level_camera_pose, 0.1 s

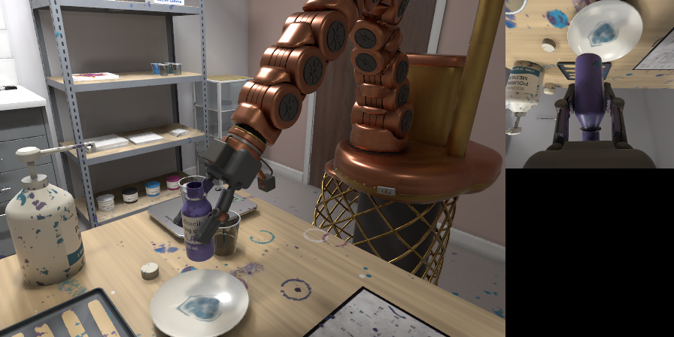R -84 266 443, -50 75 -43, 68 4 -73, 42. Camera 400, 0 36 93, 100 -1 0
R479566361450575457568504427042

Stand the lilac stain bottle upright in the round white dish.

R480574354448571453567500426037
